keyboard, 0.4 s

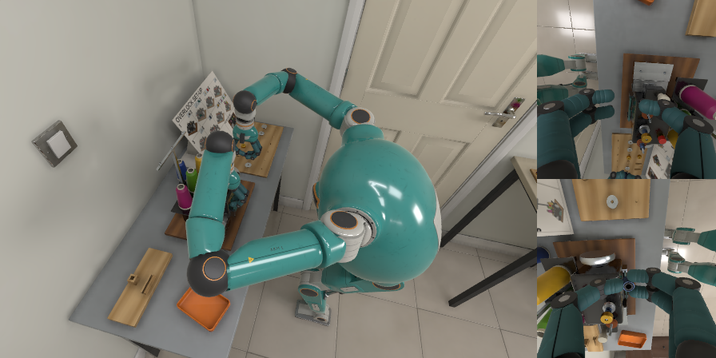R -58 713 743, -1 100 0, 97 1 -23, 4, tips 0 -12 129, 12 9 130, -12 10 130. L -102 684 506, 0 100 0, -97 0 22, 30, tips 0 24 129, 12 -23 131, -12 -23 131. Base. Camera 918, 3 75 66, 100 -4 0

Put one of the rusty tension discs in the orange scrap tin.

R> d40 f43 w68 x4 L> a29 f24 w73 x1
